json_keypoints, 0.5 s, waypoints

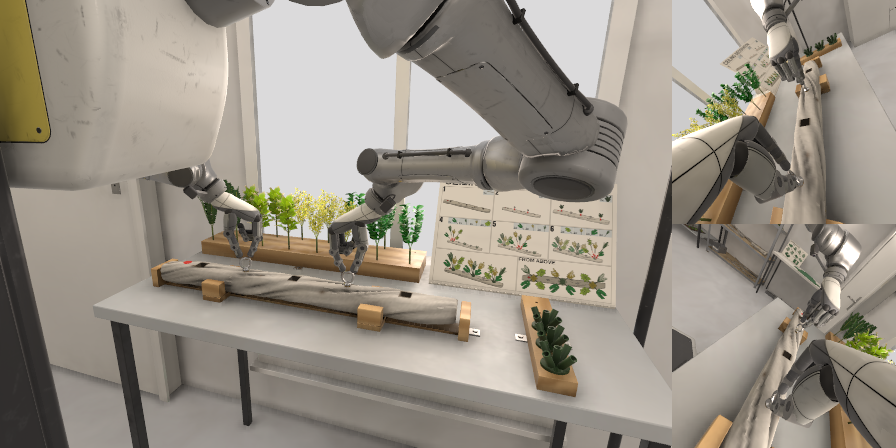R 554 -162 70, 1 -2 -100, 12 99 -1, 1, tips 16 38 134, 17 64 135, 7 47 80, -11 43 71. L 579 98 73, -2 1 -100, -45 89 2, 1, tips 16 -38 134, 17 -63 136, 7 -47 80, -11 -44 71. Base. Camera -234 -334 397, 93 24 -27, 24 -97 0
{"right": {"points": [553.4, -160.3, 189.7, 553.2, -172.7, 69.9, 555.7, -151.5, 69.6], "thumb": [16.5, 37.9, 134.1], "index": [17.1, 63.7, 135.1], "middle": [6.9, 47.4, 80.1], "ring": [-10.7, 43.2, 71.4]}, "left": {"points": [581.8, 96.5, 193.1, 574.5, 107.1, 73.4, 584.2, 87.9, 73.0], "thumb": [16.4, -37.6, 134.4], "index": [17.3, -63.4, 135.8], "middle": [7.0, -47.2, 80.3], "ring": [-11.0, -43.8, 71.4]}, "base": [0.0, 0.0, 0.000]}

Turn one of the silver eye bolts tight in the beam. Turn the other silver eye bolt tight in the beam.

{"right": {"points": [554.7, -161.1, 191.9, 563.5, -167.3, 71.9, 545.7, -155.3, 71.9], "thumb": [16.7, 38.0, 134.0], "index": [17.0, 64.0, 135.1], "middle": [6.9, 47.5, 79.3], "ring": [-10.7, 43.2, 71.5]}, "left": {"points": [580.3, 97.7, 192.7, 569.3, 97.6, 72.8, 590.9, 97.5, 72.7], "thumb": [16.6, -38.2, 134.2], "index": [17.2, -63.7, 135.9], "middle": [6.9, -47.2, 79.8], "ring": [-11.0, -43.8, 71.5]}}
